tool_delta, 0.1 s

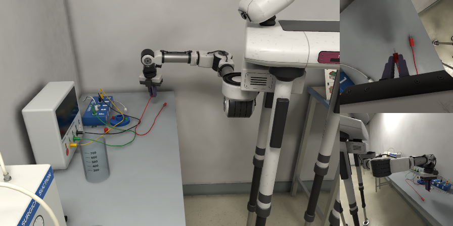R -105 612 1440, 6 97 23, 95 2 -31, 11. Base. Camera 688, -1 45 89, 100 2 0

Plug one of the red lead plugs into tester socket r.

R464477471503466504489
